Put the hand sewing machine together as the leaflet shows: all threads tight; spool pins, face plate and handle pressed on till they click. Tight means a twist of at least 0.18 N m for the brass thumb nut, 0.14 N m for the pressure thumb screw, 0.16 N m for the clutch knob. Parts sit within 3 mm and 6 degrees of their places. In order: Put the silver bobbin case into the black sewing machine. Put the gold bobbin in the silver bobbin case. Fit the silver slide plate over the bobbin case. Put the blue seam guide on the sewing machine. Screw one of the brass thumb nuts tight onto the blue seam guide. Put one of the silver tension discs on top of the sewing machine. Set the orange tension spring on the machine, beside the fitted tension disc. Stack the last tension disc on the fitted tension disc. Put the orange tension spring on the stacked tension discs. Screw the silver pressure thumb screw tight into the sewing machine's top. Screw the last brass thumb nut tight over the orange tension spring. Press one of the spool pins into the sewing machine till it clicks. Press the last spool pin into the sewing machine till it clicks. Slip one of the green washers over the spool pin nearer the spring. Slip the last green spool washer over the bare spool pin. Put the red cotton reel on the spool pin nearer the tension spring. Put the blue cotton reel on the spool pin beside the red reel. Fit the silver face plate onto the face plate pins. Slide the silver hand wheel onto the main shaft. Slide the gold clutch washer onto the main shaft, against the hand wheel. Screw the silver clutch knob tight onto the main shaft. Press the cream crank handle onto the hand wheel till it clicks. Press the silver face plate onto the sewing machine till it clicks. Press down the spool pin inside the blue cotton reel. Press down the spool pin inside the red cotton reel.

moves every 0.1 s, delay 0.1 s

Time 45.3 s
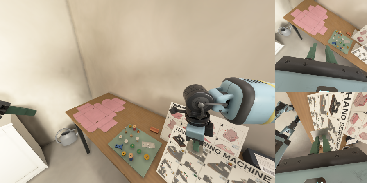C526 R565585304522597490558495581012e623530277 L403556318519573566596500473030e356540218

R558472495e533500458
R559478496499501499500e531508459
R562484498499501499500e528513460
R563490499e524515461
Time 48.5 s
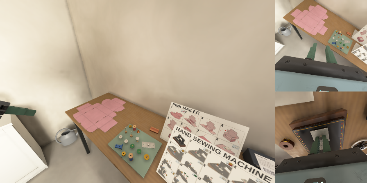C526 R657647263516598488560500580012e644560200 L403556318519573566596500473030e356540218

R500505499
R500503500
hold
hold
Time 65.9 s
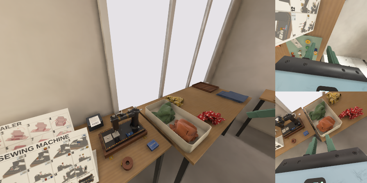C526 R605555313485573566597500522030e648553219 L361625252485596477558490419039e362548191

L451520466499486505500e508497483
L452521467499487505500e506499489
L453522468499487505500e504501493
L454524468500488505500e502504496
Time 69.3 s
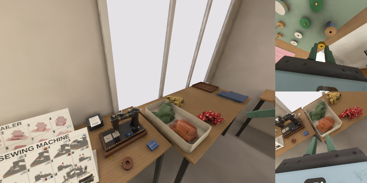C526 R605555313485573566597500522030e648553219 L320645223481593469585500448023e365549185

L538469529500505499500e503490495
L545477532500505499500e500495500
L549483533500506498500e496498507
L551489533499506498500e492501515
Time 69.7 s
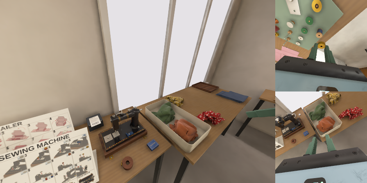C526 R605555314485573566597500522030e648553220 L338633235480593470581499442023e365547185

L552491534500506498500e490504519
L552493533500506498500e488506525
L553494532500506498500e486508532
L553494532500506498500e485508538
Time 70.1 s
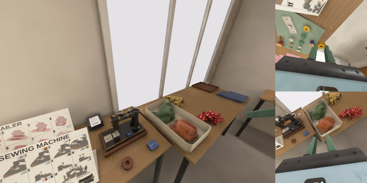C526 R605555314485573566597500522030e648553219 L361628249479594472575497434023e360549195

L553494532500507498500e486510546
L553495532500507499500e488511555
L553495531500507499500e491510561
L553495531500508498500
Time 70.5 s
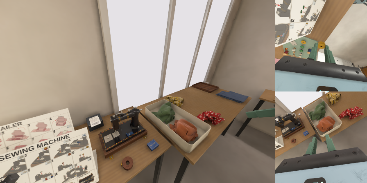C526 R605555313485573566597500522030e648553219 L384626263477594474568496427023e355553219

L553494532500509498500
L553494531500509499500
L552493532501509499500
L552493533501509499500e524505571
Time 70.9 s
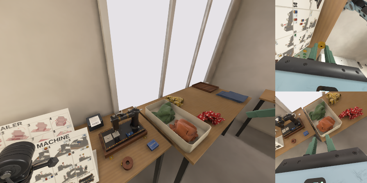C526 R605555314485573566598500522030e648553220 L405623275476594477558495419023e357556243

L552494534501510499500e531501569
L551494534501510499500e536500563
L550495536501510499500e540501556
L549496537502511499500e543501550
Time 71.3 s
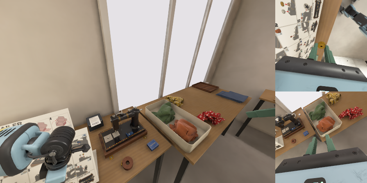C526 R605555314485573566598500522030e648553220 L428620289473595482546496411023e370558273

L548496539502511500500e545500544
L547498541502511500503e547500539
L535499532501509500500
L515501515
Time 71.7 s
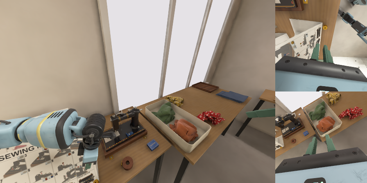C526 R605555314485573566598500522030e648553220 L449619307471595489531498405017e391558294

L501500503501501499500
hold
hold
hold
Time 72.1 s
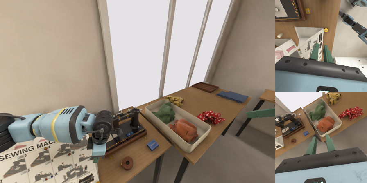C526 R605555314485573566597500522030e648553220 L453619310471595490527498404017e395558296

L502506497500507499522
L504513492501516498500
L505520487501524498500
L506526485502529498500
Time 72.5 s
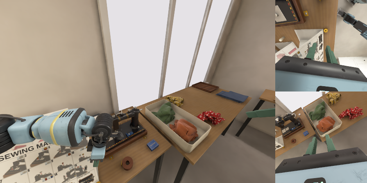C526 R605555314485573566597500522030e648553219 L454623308472596496511499401039e394560296

L506533483502532499500
L504538483502532500500
L499543487502533502500
L493545492503533503500e499515496
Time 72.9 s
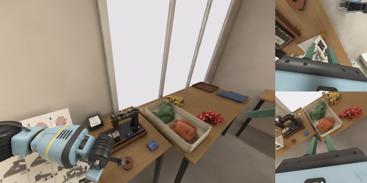C526 R605555314485573566597500522030e647553219 L456638301474596512463501407039e395568295

L488541500503531503500e496509495
L485535506503529504500
L486526508502524504500
L491516507502517503500
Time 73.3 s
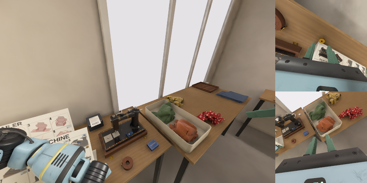C526 R605555314485573566597500522030e648553219 L451655301477594527425501434039e393571293

L495508505501508502500
hold
hold
hold
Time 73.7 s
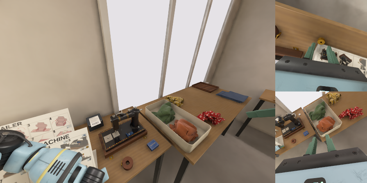C526 R605555314485573566597500522030e648553219 L449658303478593531418500443039e393572293

L502507500
L503513501
L502511500
L500505500
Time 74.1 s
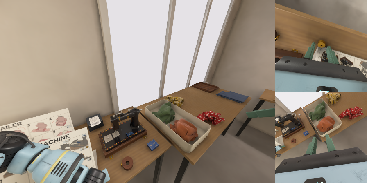C526 R605555314485573566597500522030e648553219 L450662303478593530418500442039e394574293

hold
L500500500
L500500500500500500478
hold
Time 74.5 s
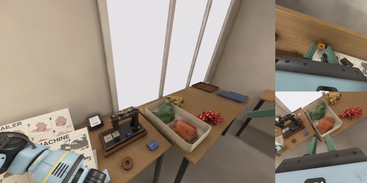C526 R605555314485573566597500522030e648553219 L450663303478593531418500442038e394574293

L500500500
hold
hold
hold
L502490500500498500490
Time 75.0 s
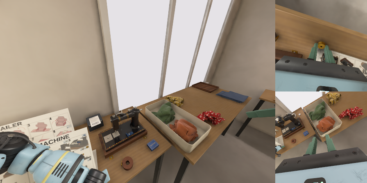C526 R605555314485573566597500522030e648553219 L450663303478593530418500442023e394574293

L506481500500496500500
L516475504500490499500
L527472510499485499500
L533469521499482500500
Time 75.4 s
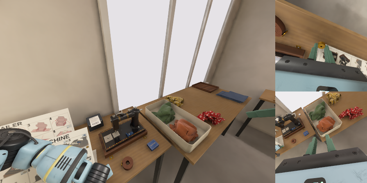C526 R605555314485573566597500522030e648553220 L457652305475593527427500431023e399572297

L534469533499482500500
L530474543499485499500
L525479550500488499500
L521483554500490500500
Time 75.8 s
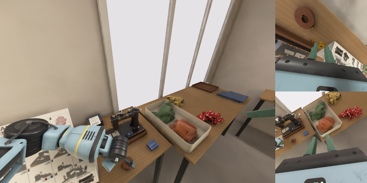C526 R605555314485573566597500522030e648553220 L470641323470593519446500416023e413567303

L519487556501492500500
L518491556501492500500
L517495554501491501500
L514499546501491501500
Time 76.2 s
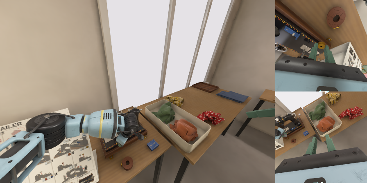C526 R605555314485573566598500522030e648553220 L479636347467593514458499409023e429566307

L512503538501492501500
L511505534502492501500
L510507530502492501500
L509511524501492501500
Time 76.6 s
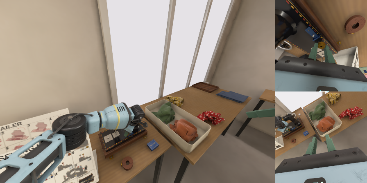C526 R605555314485573566598500522030e648553219 L484637361465593511469499405023e443567307

L506513516501494501500
L503508508501497501500
L500503503
hold
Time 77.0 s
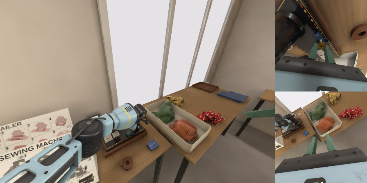C526 R605555314485573566597500522030e647553220 L486641366463593508477499403023e459571304

hold
hold
L500502501501500501500
L500503501
L500504501
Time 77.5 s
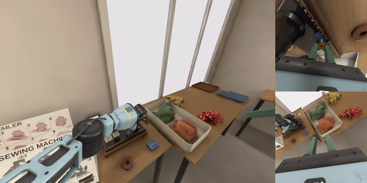C526 R605555314485573566597500522030e648553219 L486642367462592509477500403023e460572304

L500505501500500500505
L500507500
L500508500500502500500
L500505501500514500500
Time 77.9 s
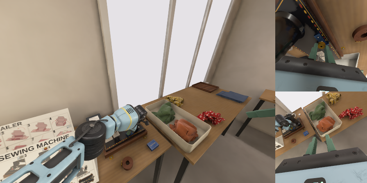C526 R605555314485573566597500522030e648553219 L486644367462592509477500403023e461573303

L500502502500526500500
L500501502500532500500
L501501502500539500500
L501501502500547500500
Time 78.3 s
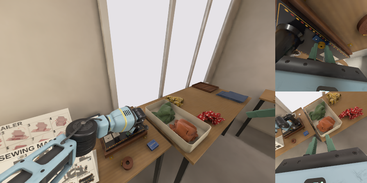C526 R605555314485573566597500522030e648553220 L486645367468592523441500419023e446570307

L501501502500551500500
L502501502500551500500
L502500502500551500500
L502500501500549500510
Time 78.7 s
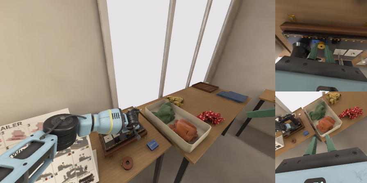C526 R605555314485573566597500522030e648553220 L487645368493592538402499483023e428567307

L501500501500534501508
L500500501500514501500
L501499500500503500500
hold
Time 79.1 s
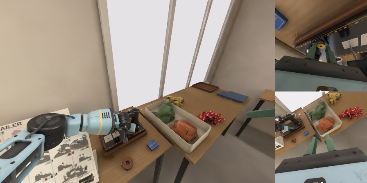C526 R605555313485573566597500522030e648553219 L487645368508592538403499523031e423566306

L500500500500485500500
L498501500500465500500
L499501500500453499500
L499500500500449499500
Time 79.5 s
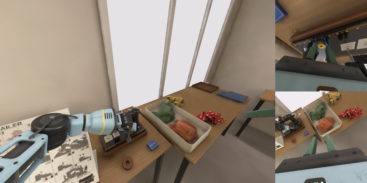C526 R605555314485573566597500522030e648553219 L487645368498592539400499498031e428567307

L498499499500449500500
L498500498500449500500
L498500498500454500500
L499500498500463500500
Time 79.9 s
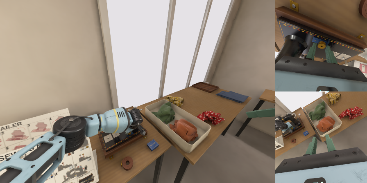C526 R605555314485573566597500522030e648553220 L486645368472592527431500428031e444570307

L499500498500468500500
L499500499500474500488
L500500500500487500500
L500501500501497500500
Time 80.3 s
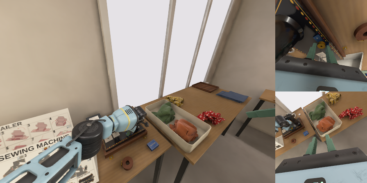C526 R605555314485573566597500522030e648553219 L486645367463592509477500403024e461573303

hold
L499500501500506500500
L499500502500519500495
L499500502500529500500
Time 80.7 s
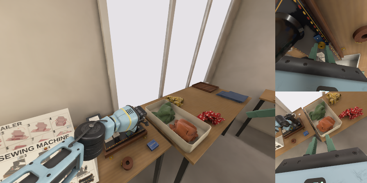C526 R605555314485573566597500522030e647553219 L486645367464592512470501405023e455572304

L500500502500535500500
L500500503500543501500
L501500503500549501500
L501500503500551500500
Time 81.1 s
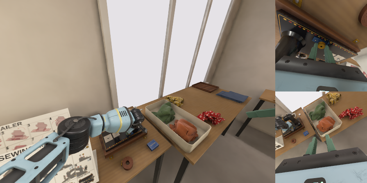C526 R605555314485573566597500522030e648553220 L486645367476592530422500437023e439569307

L501500503500551501500
L502499503500551501500
L502499502500546501510
L501499502501526501508
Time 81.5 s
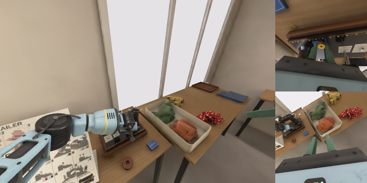C526 R605555314485573566597500522030e648553220 L487645368503593537400500508023e424567307

hold
L501500500500502500500
L500500500500496500500
L498500500500477500500
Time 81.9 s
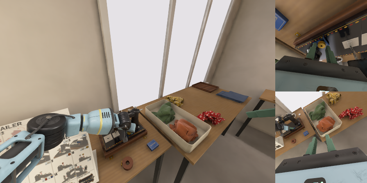C526 R605555314485573566597500522030e647553219 L487645368508592537403499522031e423566306

L498501500500459500500
L499500500500451500500
L499500499500449500500
L498500499500449500500
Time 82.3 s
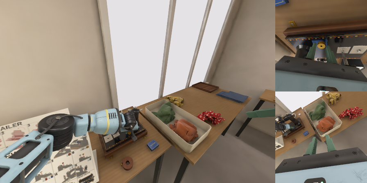C526 R605555314485573566597500522030e648553219 L487645368485592535408499462031e437569307

L498501498500450499500
L498500498501457500500
L499500498501466500500
L500500498500470500488
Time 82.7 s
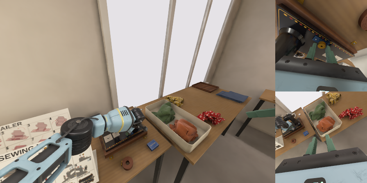C526 R605555314485573566597500522030e648553219 L486645367466592518454500411031e453572305

L500500499500479500500
L500501499500491500500
hold
L499501500500501500500
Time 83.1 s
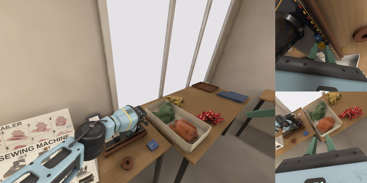C526 R605555314485573566597500522030e647553220 L486645367463593509478501402024e461573303

L499501501500511500494
L500500502500524500500
L500500502500532500500
L500500502500539500500
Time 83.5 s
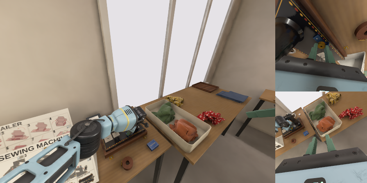C526 R605555314485573566597500522030e648553220 L486645367466592517456500410024e450572306

L501500503500546500500
L501500503500550501500
L502500503500552501500
L502500502500551500500
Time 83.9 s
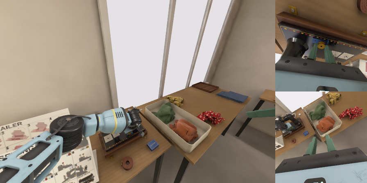C526 R605555314485573566597500522030e648553220 L487645368485592535408500460024e433568307

L502500502500550500500
L501499502500538501510
L501499501501518501508
hold
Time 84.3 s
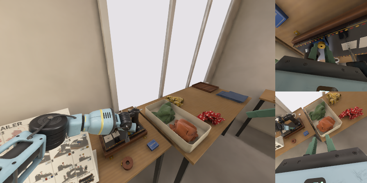C526 R605555314485573566597500522030e648553220 L487645368507593537402499521024e423567306

hold
L500499502500500500500
hold
L499501500500489500500
